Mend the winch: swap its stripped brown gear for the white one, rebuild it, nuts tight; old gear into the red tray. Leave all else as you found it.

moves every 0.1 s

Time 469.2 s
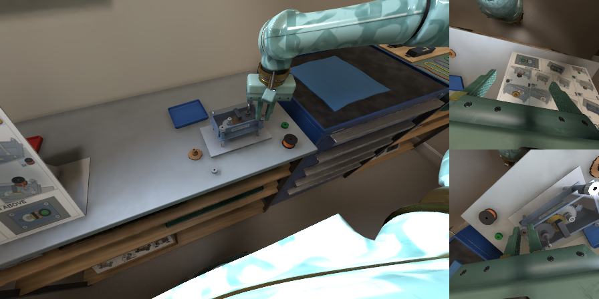C555 R521594340501600501400501502016e587523317 L387549271500600499406500465110e362515206 E479555

R500500500500556501500
R500499500500536500500
R500499500500514500500
hold
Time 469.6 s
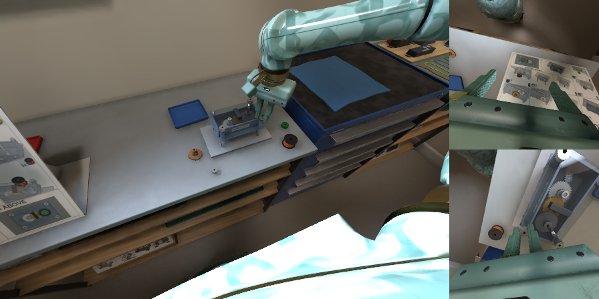C555 R521594340500600500415500553016e586520316 L387549271500600499406500465110e362515206 E479555

hold
R500499500500500500510
R500499500500500500509
hold
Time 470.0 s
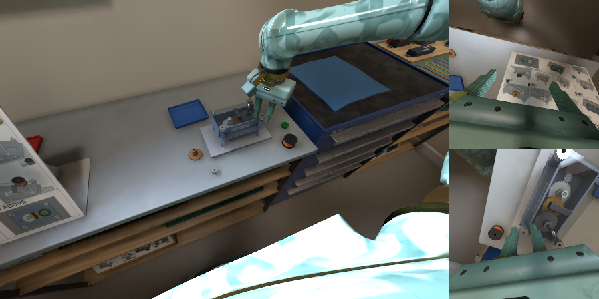C555 R521594341500600500416500554025e586520316 L387549271500600499406500465110e362515206 E479555

hold
R501499499
R501492499
R498483497500496500500
R485478486500478500500
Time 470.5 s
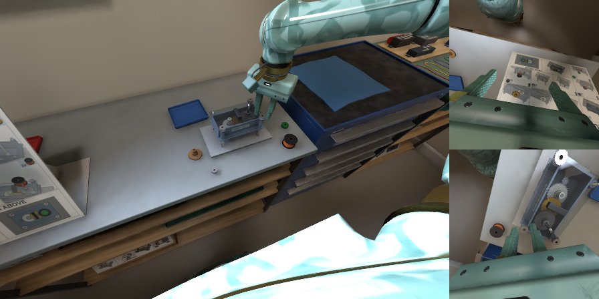C555 R520589340500600500412500548025e586518316 L387549271500600499406500465110e362515206 E479555

R472479473500458500500
R463488465500447500500
R459499461500443500500
R458510459500442499500
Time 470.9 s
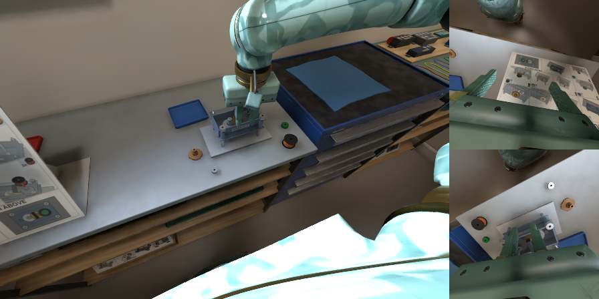C555 R506585327500600501402500483025e577517320 L387549271500600499406500465110e362515206 E479555

R458517460500441500500
R461527463499441500500
R467536468499441500500
R476542476500441500500
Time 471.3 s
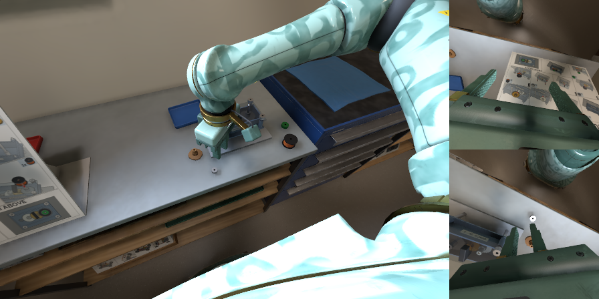C555 R489598310501600501460501408025e558526326 L387549271500600499406500465110e362515206 E479555

R484543485500442501500
R492533492499445501500
R497521497500450501500
R500510499500469500500
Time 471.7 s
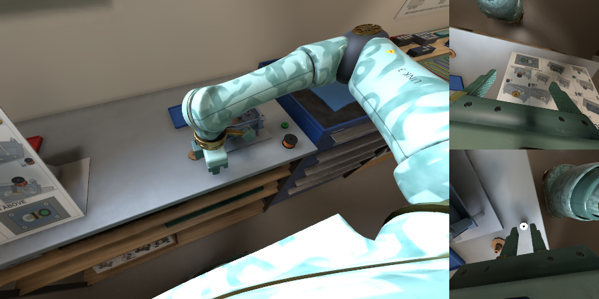C555 R485610307500600500535500406025e553542328 L387549271500600499406500465110e362515206 E479555

R500504500500489500500
hold
hold
R501510500
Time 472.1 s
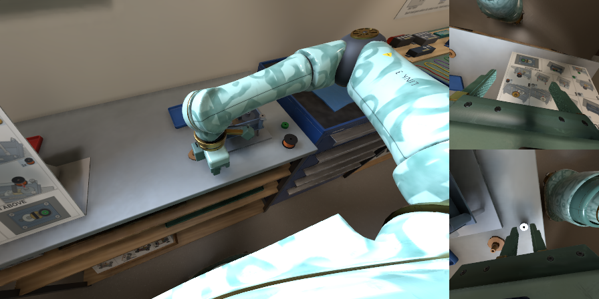C555 R485611307500600500538500408025e553543328 L387549271500600499406500465110e362516206 E479555

R501520500
R500515500
R500505499
R500500499
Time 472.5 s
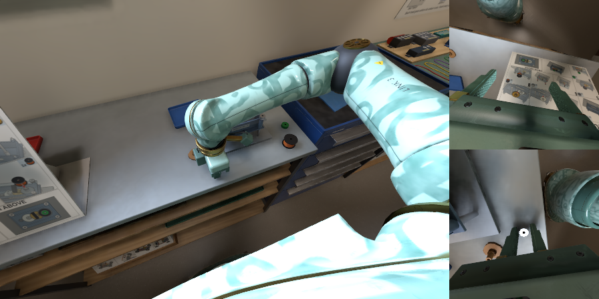C555 R485617307500600500538500408025e553547327 L387549271500600499406500465110e362515206 E479555

hold
R500499500500500500484
hold
hold
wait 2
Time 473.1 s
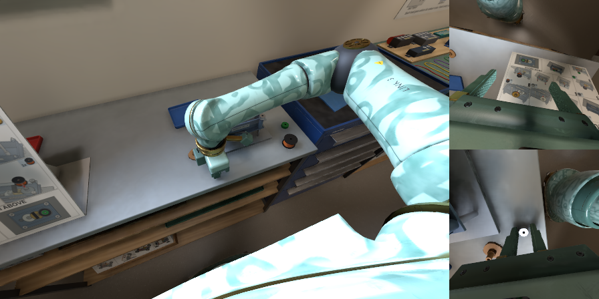C555 R485616307500600500538500408019e553547327 L387549271500600499406500465110e362515206 E479555

hold
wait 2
R500498500
R500490500
R501479500501496500500
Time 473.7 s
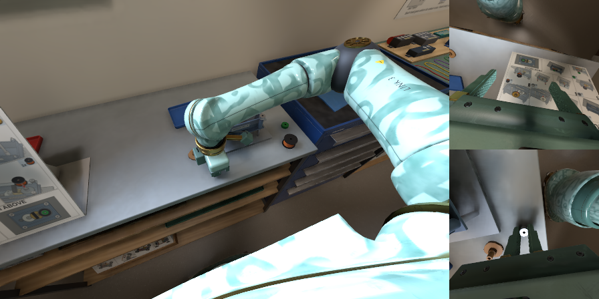C555 R485615307500600500538500408016e553546328 L387549271500600499406500465110e362515206 E479555

R501468501500479500500
R500461504500460500500
R499459510500449500500
R500460516500446499500
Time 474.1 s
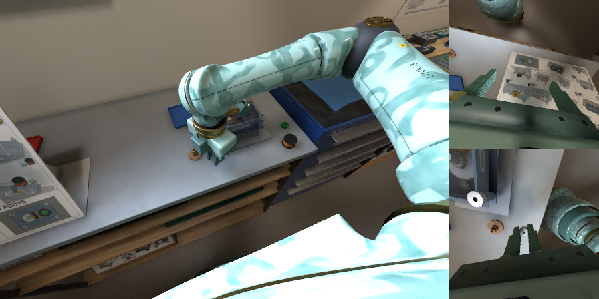C555 R485600310499600501578501438016e555538328 L387549271500600499406500465110e362516206 E479555

R500465525500443499500
R499471532500442500500
R498479538500441500500e501513500
R498487542501440500500
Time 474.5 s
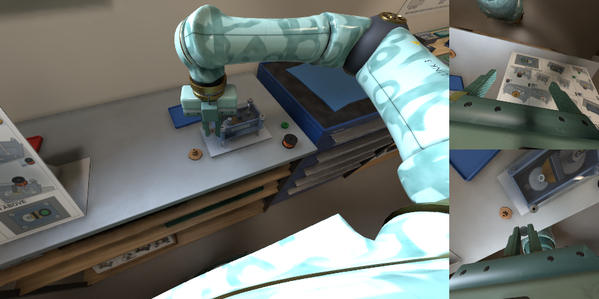C555 R485587323500600500598500518016e557539328 L387549271500600499406500465110e362516206 E479555

R499495544501440500500
R499501543501441500500
R499507540502443500500
R499511534502444500500
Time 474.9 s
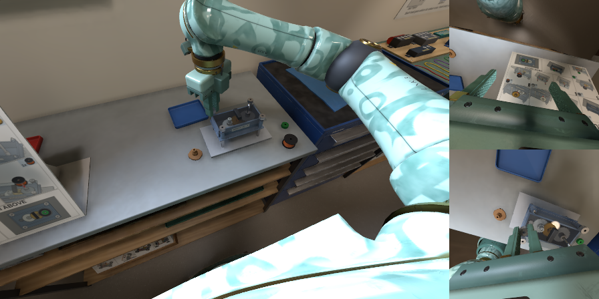C555 R484586339500600500558501581016e553548327 L387549271500600499406500465110e362516206 E479555

R499512524501446500500e487530495
R499511514501452500500e489528494
R500508506501470500500
hold
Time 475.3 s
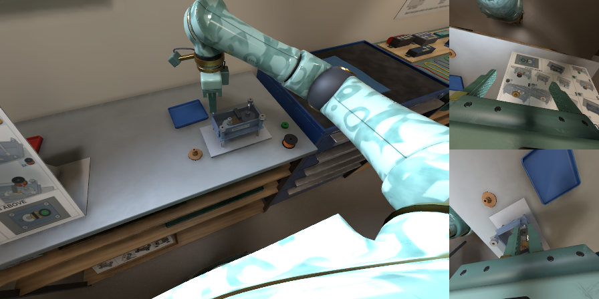C555 R484591348499600500486500599016e549559325 L387549271500600499406500465110e362516206 E479555

hold
hold
R500502499
R500503499
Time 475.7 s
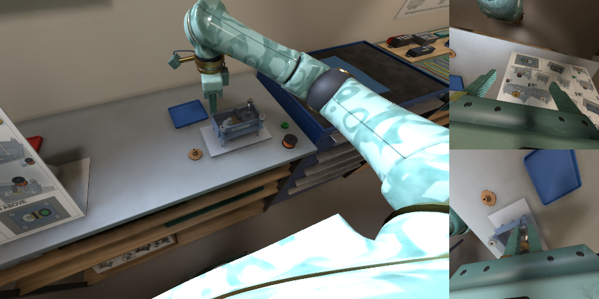C555 R484591348500600501485499599016e549559325 L387549271500600499406500465110e362516206 E479555

R500505499
R500506499
hold
R500501500
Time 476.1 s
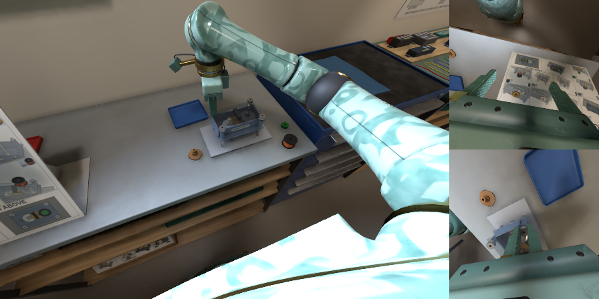C555 R484593348500600500485499599016e549561325 L387549271500600499406500465110e362516206 E479555

hold
hold
R500500500500524500500
R500500500500549500500
R500500500500559500500
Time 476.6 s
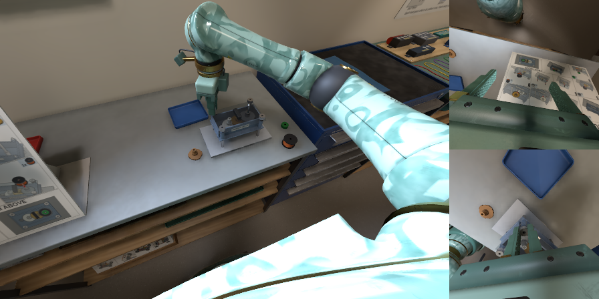C555 R484593348500600501531500595016e550558326 L387549271500600500406500465110e362516206 E479555

R500500500500559500500
R500500500500560500500
R500500500500560500500
R500500500500560500500e503488502
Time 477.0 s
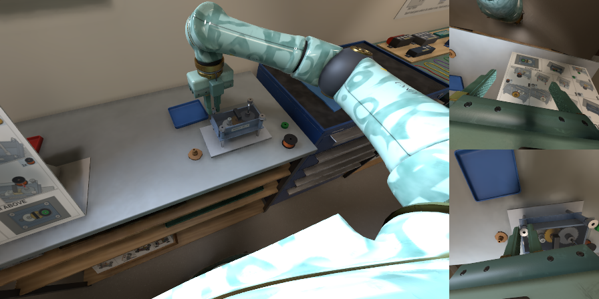C555 R484593348500600500593500536016e552550327 L387549271500600499406500465110e362516206 E479555

R500500500500560500500
R500500500500560500500
R500500500500560501500
R500500499500560501500
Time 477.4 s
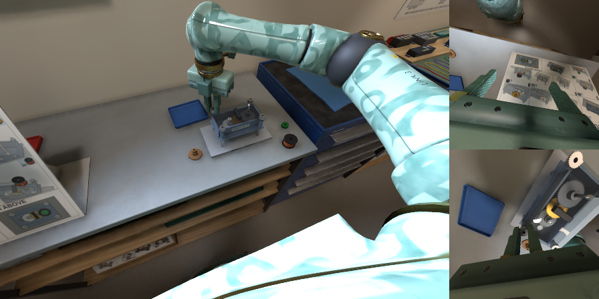C555 R484593348500600500587500450016e553544328 L387549270500600499406500465110e362515206 E479555

R500500499500560500500
R500500499500560500500
R500500499500560500500
R500500499500560501500
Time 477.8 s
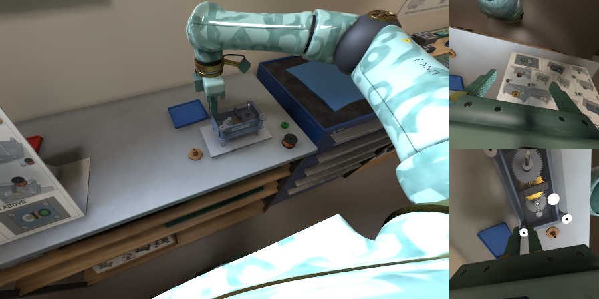C555 R484593348500600501516501401016e553537328 L387549270500600499406500465110e362515206 E479555

R500500499500561501500
R500500499500560501500
R500500499500560500500
R500500499500560501500
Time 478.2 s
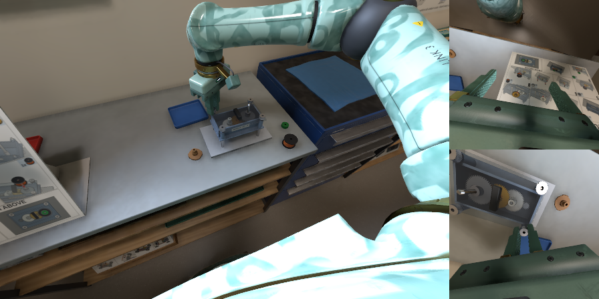C555 R484593348500600501433501426016e553530327 L387549270500600499406500465110e362515206 E479555

R500500499500560501500
R500500499499560501500
R500500499499560501500
R500500499500560500500
